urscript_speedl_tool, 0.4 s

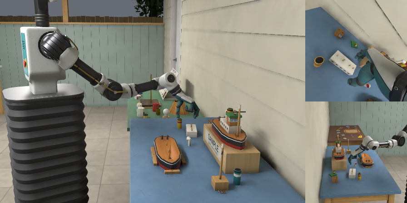R 186 470 1597, 0 100 -7, 100 0 2, 73, tips 15 3 124, 23 91 125, 6 90 125, -10 40 66, -21 39 60. Base. Camera 577, 0 24 97, 100 -1 0

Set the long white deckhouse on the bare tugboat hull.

speedl(in_tool([0.001, 0.000, 0.000, 0.00, 0.00, 0.00]), a=5)
rq_move(63)
set_thumb([0.000, 0.000, 0.000])
set_index([0.000, 0.000, 0.000])
set_middle([0.000, 0.000, 0.000])
set_ring([0.000, 0.000, 0.000])
set_little([0.000, 0.000, 0.000])
set_base([0.158, 0.270, -0.396])
